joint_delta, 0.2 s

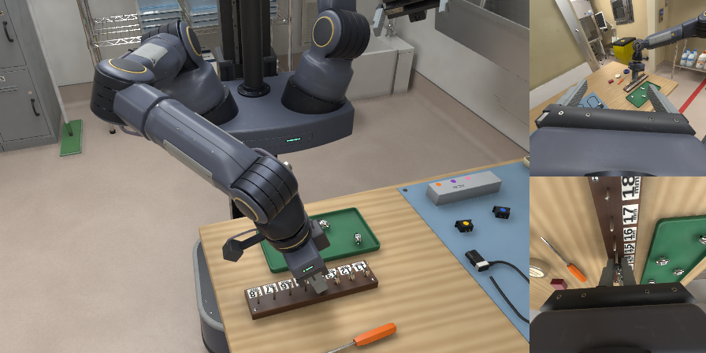R joints 9 76 52 54 129 -71 117, 624 -11 37, -3 37 -93, -100 -9 0, 13. L joints 22 -40 -21 141 60 57 49, 300 249 332, 85 -48 -20, -52 -78 -34, 110. Torso joints 529. Camera 1107 -177 625, -79 14 -60, 19 98 -2

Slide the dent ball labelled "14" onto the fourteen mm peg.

R478501478494482493517496
